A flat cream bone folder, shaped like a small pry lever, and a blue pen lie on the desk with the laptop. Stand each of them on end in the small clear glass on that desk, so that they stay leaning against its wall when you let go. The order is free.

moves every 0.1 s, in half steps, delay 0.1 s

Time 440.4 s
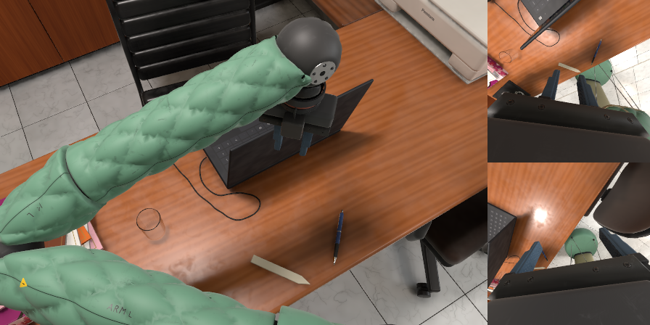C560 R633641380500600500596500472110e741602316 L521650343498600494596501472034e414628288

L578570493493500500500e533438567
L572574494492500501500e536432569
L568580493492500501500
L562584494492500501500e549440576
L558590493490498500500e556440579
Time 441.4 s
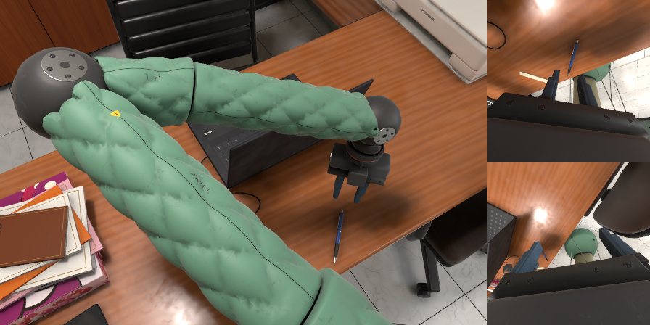C560 R633641380500600500596500472110e741602316 L553698341493597475597500474034e442595329

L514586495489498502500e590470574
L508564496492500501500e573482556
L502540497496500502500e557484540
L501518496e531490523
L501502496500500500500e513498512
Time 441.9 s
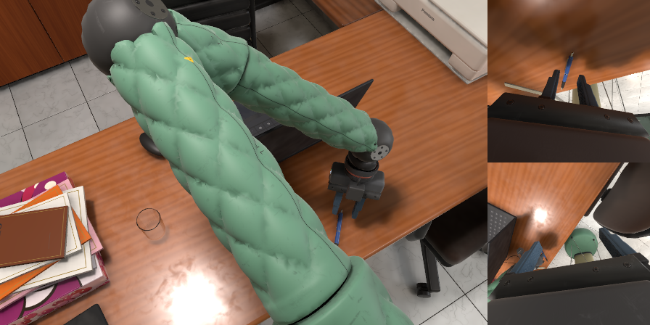C560 R633641380500600500596500472110e741602317 L556717340491594467597501475034e463586346

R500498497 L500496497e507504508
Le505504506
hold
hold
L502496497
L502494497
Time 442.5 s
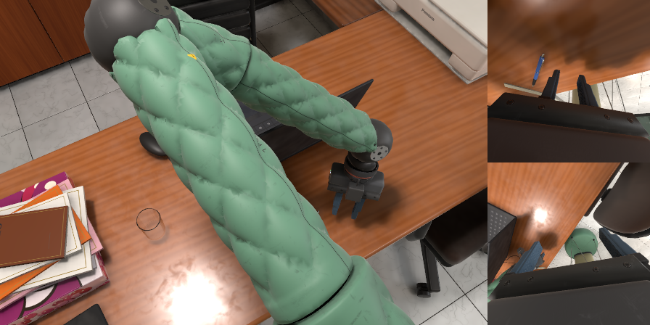C560 R633641380500600500596500472110e741602317 L556717340491594467597500475034e464585346

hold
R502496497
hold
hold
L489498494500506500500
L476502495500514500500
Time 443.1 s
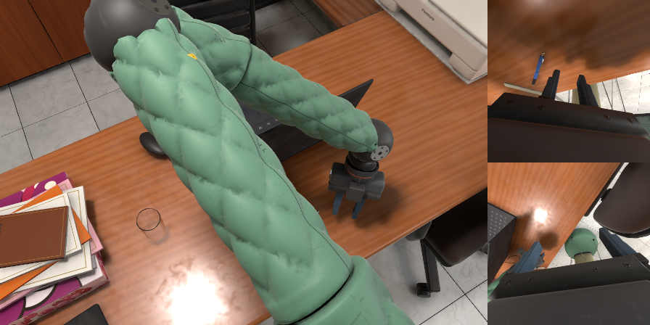C560 R633641380500600500596500472110e741602317 L556717340491594467597500475034e464585346

L462506494500520500500
L452508492500524500500
L443516490500524500500
L444524491500522500500
L458528493500516500500
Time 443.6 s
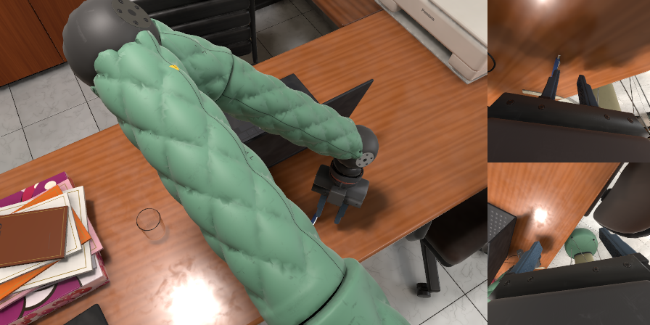C560 R633641380500600500596500472110e741602317 L545720339486594469590500457034e457587341

L474528495502510501500
L488524496
R502498497 L497514498
L501506498500500500500
hold
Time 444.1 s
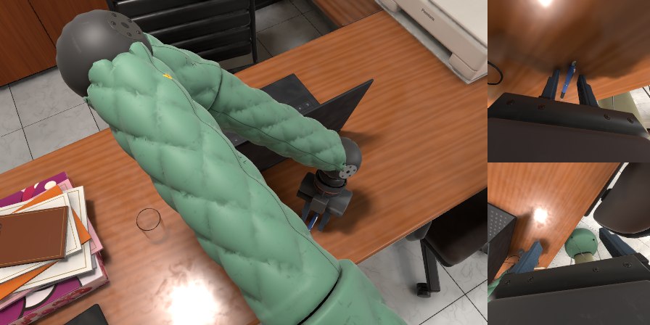C560 R633641380500600500596500472110e741602316 L538727338483594471586500450034e455590341

hold
L500502497
R501498498 L500502497500500500474
hold
hold
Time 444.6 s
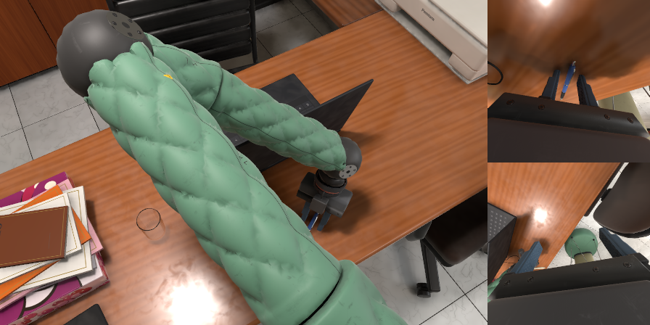C560 R633641380500600500596500472110e741602317 L538727338483594471586500450029e455590341

hold
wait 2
L501500496500500500497
L501486496500504497500
L499468494502508494500
L498440493504512488500e451496449
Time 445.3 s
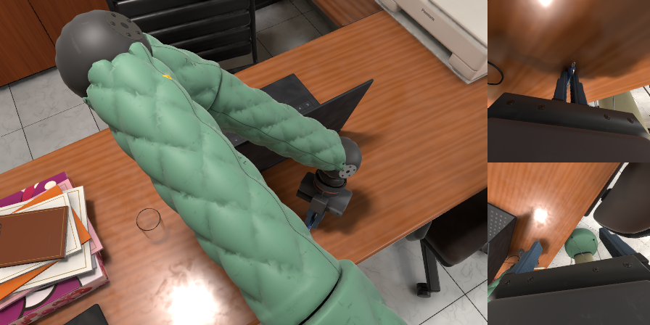C560 R633641380500600500596500472110e741602317 L538726338483594471586499448008e454590340

L494420491502518484500e430500426
L493414490500520480500
L492416491500522480500
L489426492499520482500
L488436493499518484500
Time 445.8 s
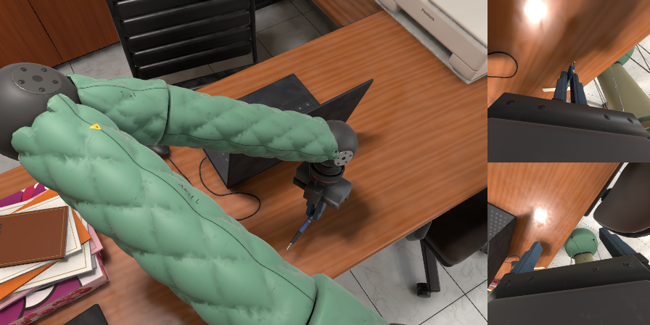C560 R633641380500600500596500472110e741602316 L536707336494596474575487435008e434592317

L485440494499518484500
L485448494500516487500
L486460492500510490500e467574453
L486470495499508494500e475580469
L486474495498508493500e480604470
